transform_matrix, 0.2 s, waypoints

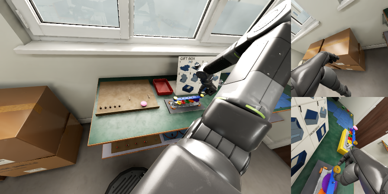R 138 -733 103, -1 0 -100, -66 -76 1, 14, tips 15 26 124, 16 67 125, 7 45 63, -10 43 56, -22 41 51. L 451 241 247, 0 0 -100, -100 0 0, 96, tips 15 12 123, 21 -106 124, 4 -106 125, -13 -107 122, -28 -104 102. Base. Head -46 41. Camera 122 -61 558, 42 -54 -73, -71 -70 10
right matrix: 0.755 -0.656 -0.006 0.138 -0.656 -0.755 -0.003 -0.733 -0.003 0.006 -1.000 0.103; gripper: 0.014; thumb: 0.015 0.026 0.124; index: 0.016 0.067 0.125; middle: 0.007 0.045 0.063; ring: -0.010 0.043 0.056; little: -0.022 0.041 0.051
left matrix: 0.000 -1.000 -0.002 0.451 -1.000 0.000 0.001 0.241 -0.001 0.002 -1.000 0.247; gripper: 0.096; thumb: 0.015 0.012 0.123; index: 0.021 -0.106 0.124; middle: 0.004 -0.106 0.125; ring: -0.013 -0.107 0.122; little: -0.028 -0.104 0.102
base: 0.000 0.000 0.000
head: -0.798 0.721

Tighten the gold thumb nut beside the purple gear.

right matrix: 0.975 -0.221 -0.004 0.139 -0.221 -0.975 -0.006 -0.734 -0.003 0.006 -1.000 0.104; gripper: 0.015; middle: 0.007 0.044 0.066; little: -0.021 0.041 0.051
left matrix: 0.000 -1.000 -0.001 0.451 -1.000 0.000 0.000 0.241 0.000 0.001 -1.000 0.248
